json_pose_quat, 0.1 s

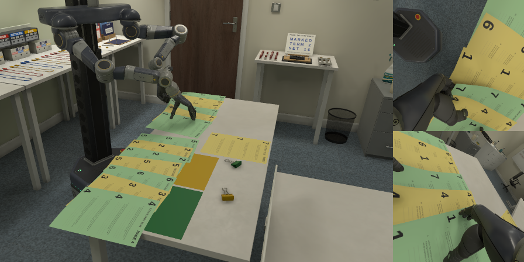R 618 101 782, -1 -14 -99, 51 85 -13, 96, tips 15 -12 123, 21 106 124, 4 106 126, -13 107 122, -28 104 102. L 454 200 805, 90 -2 -44, 44 -1 90, 25, tips 15 -19 125, 15 -75 126, 6 -44 75, -10 -40 66, -22 -39 60. Base. Camera 1689 -1033 1490, -58 68 -45, 75 66 3
{"right": {"position": [0.618, 0.101, 0.782], "rotation": [0.016, 0.265, 0.962, -0.070], "gripper": 0.096, "thumb": [0.015, -0.012, 0.123], "index": [0.021, 0.106, 0.124], "middle": [0.004, 0.106, 0.126], "ring": [-0.013, 0.107, 0.122], "little": [-0.028, 0.104, 0.102]}, "left": {"position": [0.454, 0.200, 0.805], "rotation": [0.379, 0.608, 0.593, 0.368], "gripper": 0.025, "thumb": [0.015, -0.019, 0.125], "index": [0.015, -0.075, 0.126], "middle": [0.006, -0.044, 0.075], "ring": [-0.010, -0.040, 0.066], "little": [-0.022, -0.039, 0.060]}, "base": [0.000, 0.000, 0.000]}

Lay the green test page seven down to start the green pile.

{"right": {"position": [0.617, 0.101, 0.780], "rotation": [0.014, 0.264, 0.962, -0.074], "middle": [0.005, 0.106, 0.126]}, "left": {"position": [0.449, 0.213, 0.806], "rotation": [0.378, 0.608, 0.593, 0.369], "thumb": [0.015, -0.020, 0.125], "little": [-0.021, -0.039, 0.059]}}
